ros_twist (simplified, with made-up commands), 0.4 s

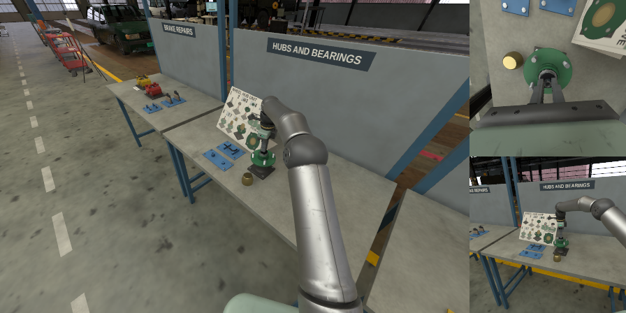R 706 186 153, 0 0 -100, 96 -28 0, 15. Camera 14 170 699, 73 17 -66, 23 -97 0

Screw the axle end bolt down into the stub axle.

twist: {linear: {x: 0.000, y: 0.001, z: 0.000}, angular: {x: 0.00, y: 0.00, z: -0.78}}
gripper: {position: 0.026}
